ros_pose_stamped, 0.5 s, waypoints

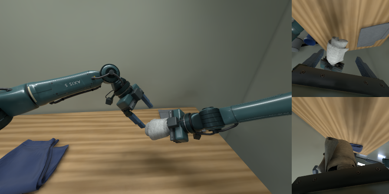R 460 -79 1017, 40 73 -55, -88 14 -46, 4. L 487 -38 1079, -7 -61 -79, 91 -37 20, 101. Base. Head -5 28. Camera 120 -7 1351, 88 -7 -46, -8 -100 0
right_pose: {position: {x: 0.4599, y: -0.0789, z: 1.0170}, orientation: {x: -0.647, y: 0.596, z: 0.114, w: 0.462}}
right_gripper: {position: 0.0036}
left_pose: {position: {x: 0.4866, y: -0.0377, z: 1.0786}, orientation: {x: 0.803, y: 0.502, z: -0.202, w: 0.251}}
left_gripper: {position: 0.1011}
base: {forward: 0.0000, left: 0.0000, turn_left: 0.000}
head: {pan: -0.080, tilt: 0.482}

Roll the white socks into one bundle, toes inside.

right_pose: {position: {x: 0.4597, y: -0.0790, z: 1.0172}, orientation: {x: -0.439, y: 0.761, z: 0.249, w: 0.407}}
right_gripper: {position: 0.0000}
left_pose: {position: {x: 0.4705, y: -0.0384, z: 1.0706}, orientation: {x: 0.785, y: 0.515, z: -0.162, w: 0.305}}
left_gripper: {position: 0.1053}
base: {forward: 0.0001, left: -0.0002, turn_left: 0.000}
